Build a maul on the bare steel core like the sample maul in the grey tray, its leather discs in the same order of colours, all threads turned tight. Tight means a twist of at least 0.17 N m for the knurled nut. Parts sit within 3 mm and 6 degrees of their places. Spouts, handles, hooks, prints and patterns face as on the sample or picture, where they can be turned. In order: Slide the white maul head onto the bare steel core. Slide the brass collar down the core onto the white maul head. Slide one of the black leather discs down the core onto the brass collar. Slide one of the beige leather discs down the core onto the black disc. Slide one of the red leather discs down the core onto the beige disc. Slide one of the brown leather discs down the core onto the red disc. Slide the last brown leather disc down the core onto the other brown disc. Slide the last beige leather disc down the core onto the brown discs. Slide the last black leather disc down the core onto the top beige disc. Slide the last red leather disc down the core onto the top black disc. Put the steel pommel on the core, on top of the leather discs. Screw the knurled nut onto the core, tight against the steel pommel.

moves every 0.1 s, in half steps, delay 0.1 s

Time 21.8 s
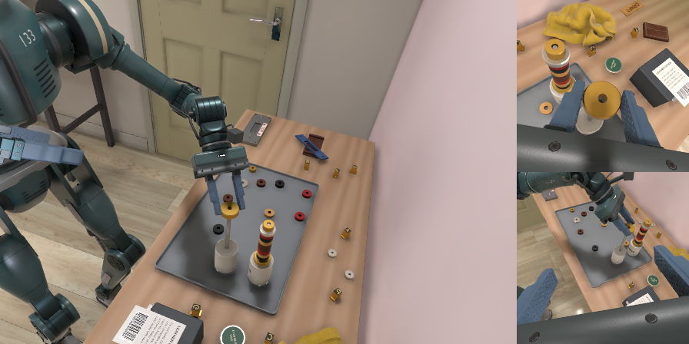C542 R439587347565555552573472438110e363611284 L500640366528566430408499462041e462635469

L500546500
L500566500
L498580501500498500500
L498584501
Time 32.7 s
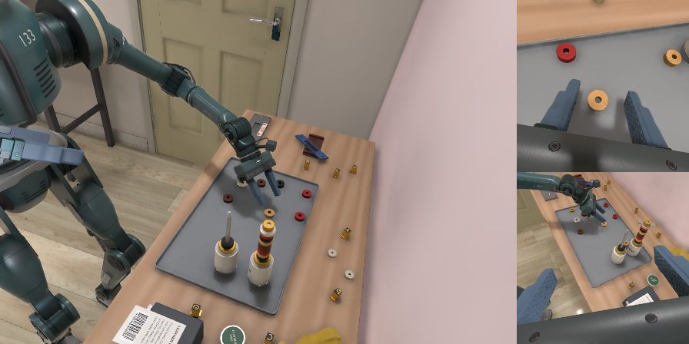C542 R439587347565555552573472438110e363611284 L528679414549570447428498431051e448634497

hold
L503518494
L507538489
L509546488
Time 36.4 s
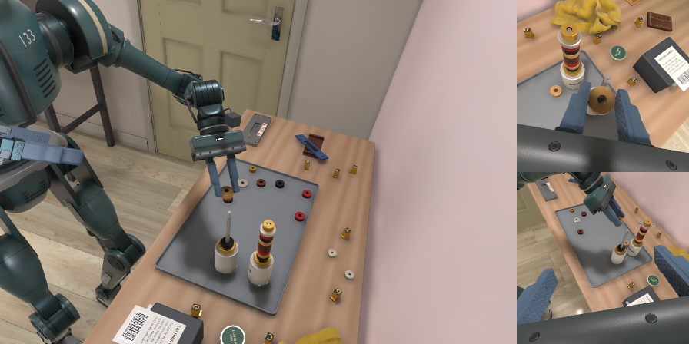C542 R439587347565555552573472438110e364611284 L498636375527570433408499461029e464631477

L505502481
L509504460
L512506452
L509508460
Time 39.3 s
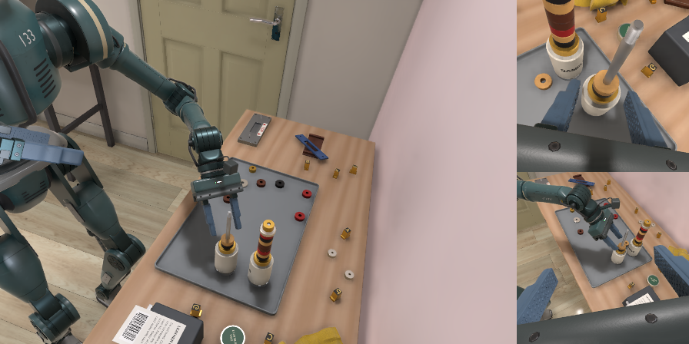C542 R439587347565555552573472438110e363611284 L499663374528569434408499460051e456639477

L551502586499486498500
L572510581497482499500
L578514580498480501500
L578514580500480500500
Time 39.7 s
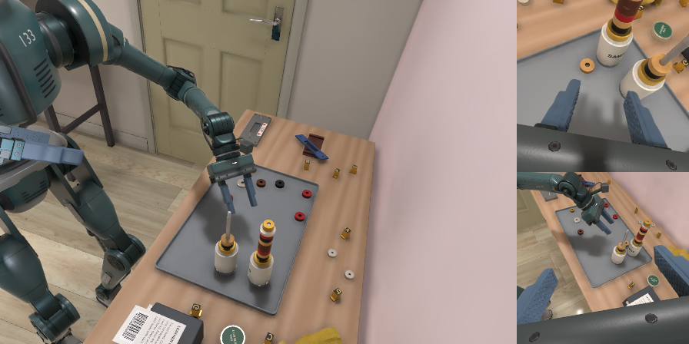C542 R439587347565555552573472438110e363611284 L510663392535569436413498450051e453634491

L578512580499480498500
L578512580499480498500
L578514580500480500500
L580512579500480500500
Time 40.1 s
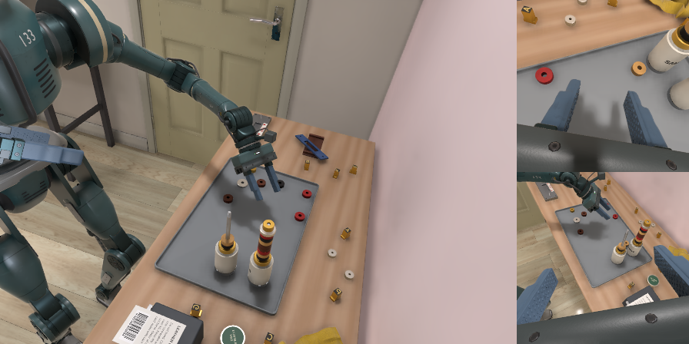C542 R439587347565555552573472438110e363611284 L527666408545568442422499438051e453630497

L581510581499480498500
L578512580499482498500
L575518579499484498500
L574524573499482498500
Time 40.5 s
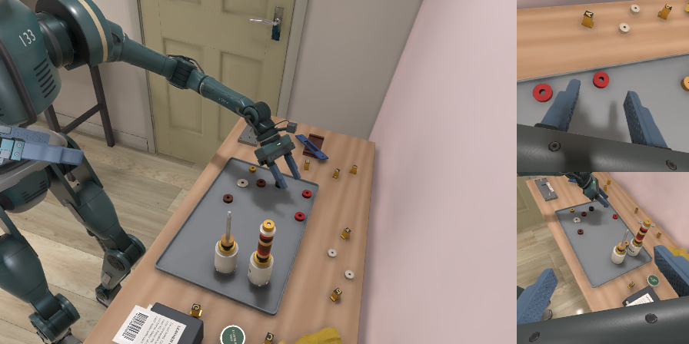C542 R439587347565555552573472438110e363611284 L544670425552568448431498428051e454627498

L569532564500480500500
L555538547500482500500
L535538526502484499500
L517528509502488499500
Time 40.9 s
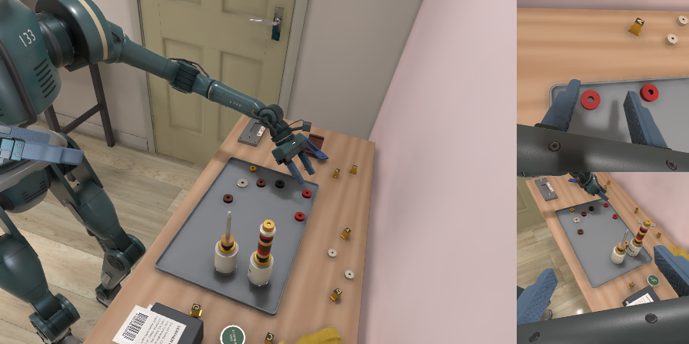C542 R439587347565555552573472438110e363611284 L557677437558568455440498420051e457628493

L505512501
hold
hold
L499500498
hold
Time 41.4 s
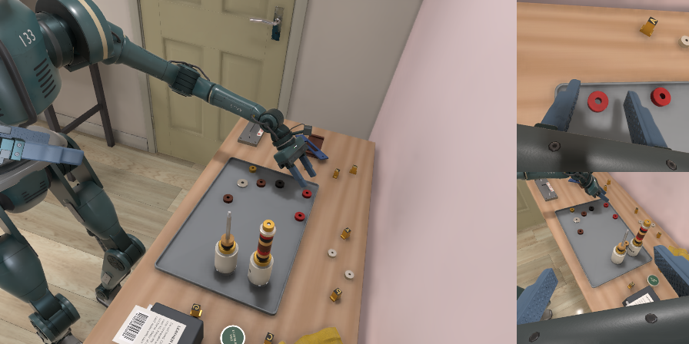C542 R439587347565555552573472438110e363611284 L558679437560568458443499418051e457630491

L500504500
L506518494
L511536491
L510544490
L508544493
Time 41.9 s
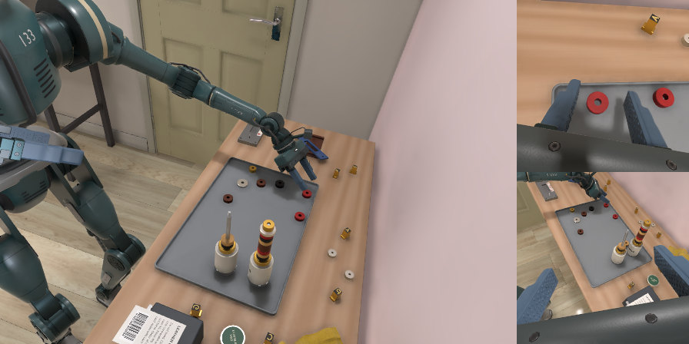C542 R439587347565555552573472438110e363611284 L559683436560568457443499418051e458631488

L505536497
L500530500
L498518501
hold
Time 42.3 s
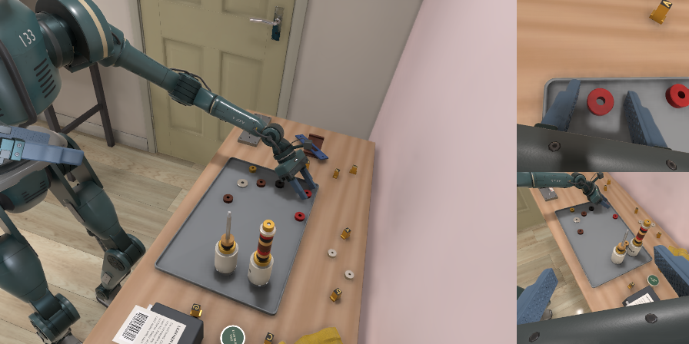C542 R439587347565555552573472438110e363611284 L560691435560568457443499418051e459633483

hold
L500500500500500500472
hold
hold
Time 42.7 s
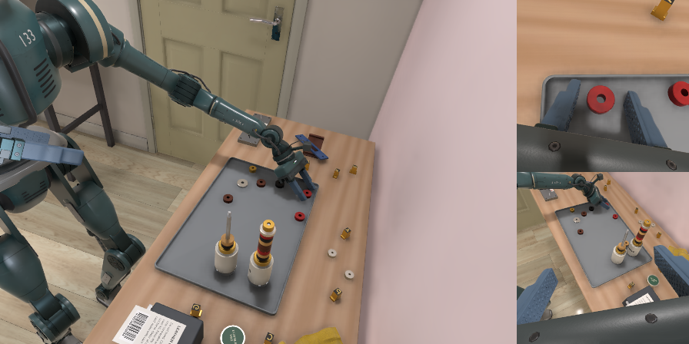C542 R439587347565555552573472438110e363611284 L560692435560568457443499418046e459634482

hold
hold
hold
L500496500500500500493
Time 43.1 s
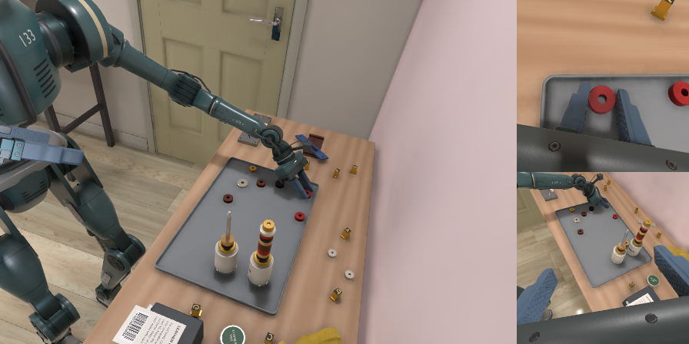C542 R439587347565555552573472438110e363611284 L560692435560568457443499418029e459634482

L500476500500500500504
L499452498
L490426490500502500500
L475410477500504500500e492482542
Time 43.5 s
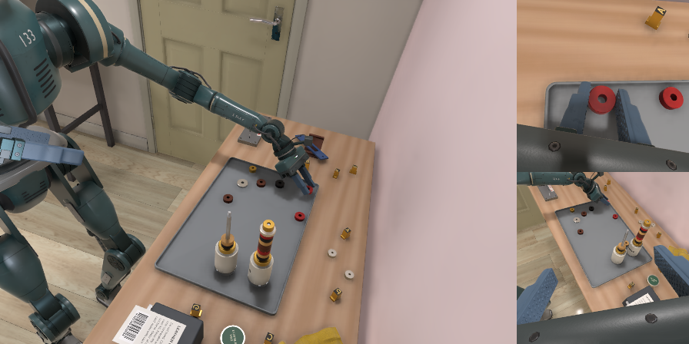C542 R439587347565555552573472438110e363611284 L560687435560568458443499418029e459632485

L456414456500512500500
L440428440498518501500
L429442428498522501500
L425450425500522500500
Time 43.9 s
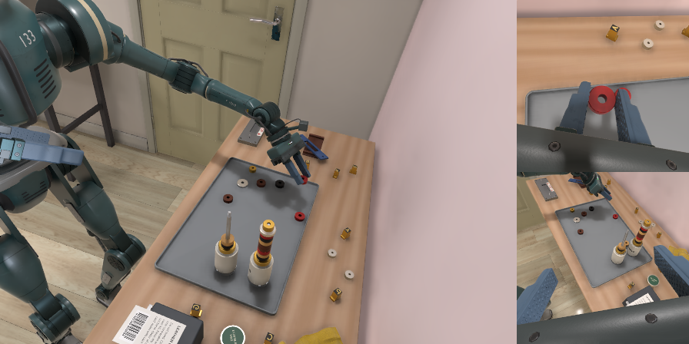C542 R439587347565555552573472438110e364611284 L550668425556567452436499423029e457629493

L423454422500522500500
L423454422498520501500
L423454422498520501500
L424454424500522500500
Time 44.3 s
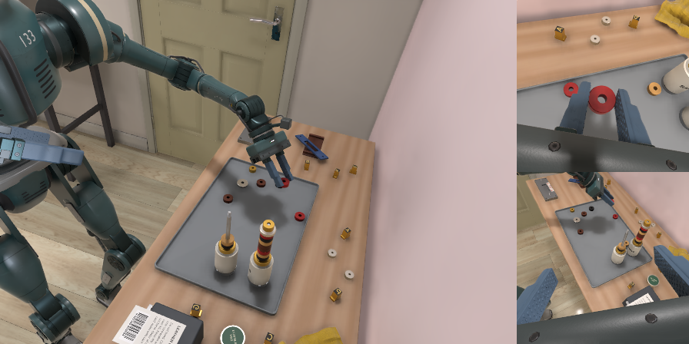C542 R439587347565555552573472438110e364611284 L533657409548567444425498434029e456627496

L423454422500522500500
L423452422500522500500
L421452423500522500500
L422454425500520500500
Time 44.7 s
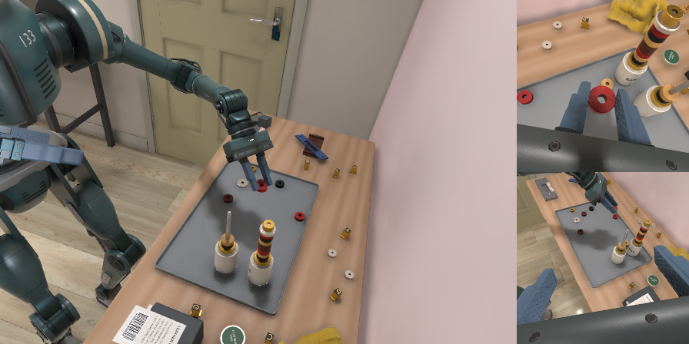C542 R439587347565555552573472438110e364611284 L519648395540567438417499445029e458628492

L426458427498520501500
L434458432498518501500
L448466449500514500500
L465478467500510500500
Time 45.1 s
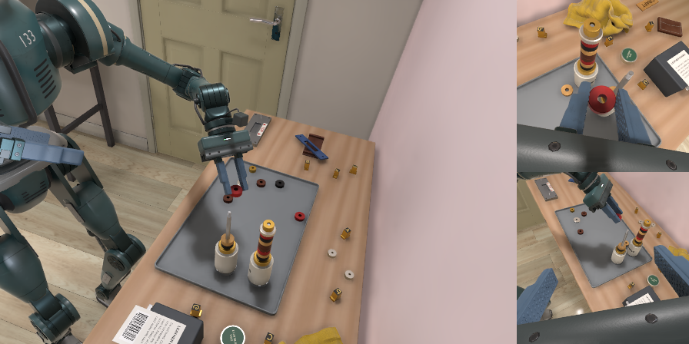C542 R439587347565555552573472438110e364611284 L503639380531567432410499457029e462629484

L484490484
L494498494
hold
hold
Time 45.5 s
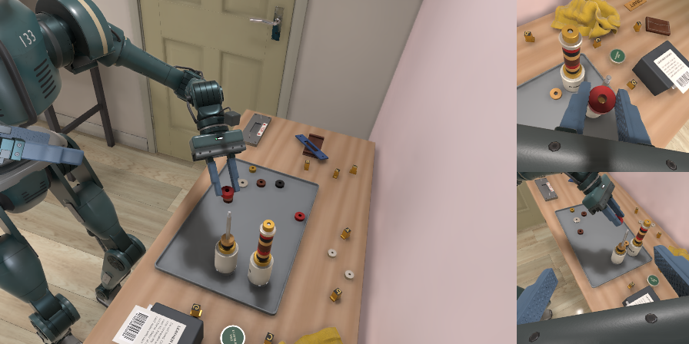C542 R439587347565555552573472438110e364611284 L498636376528567431408499461029e464629480

L505502481
L510504462
L511504455
L509506460
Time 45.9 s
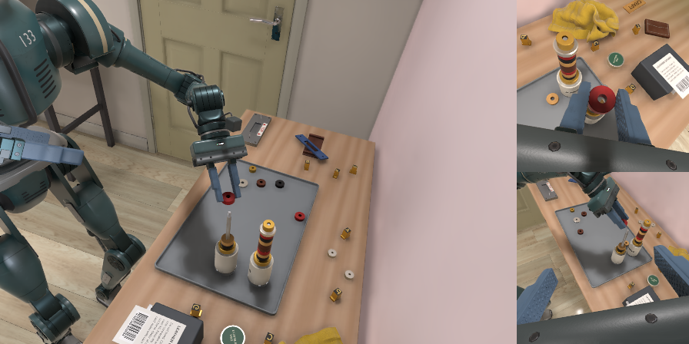C542 R439587347565555552573472438110e364611284 L499636371528567431408499461029e465630476

L505510476
L501512490
L502514499
L500514500
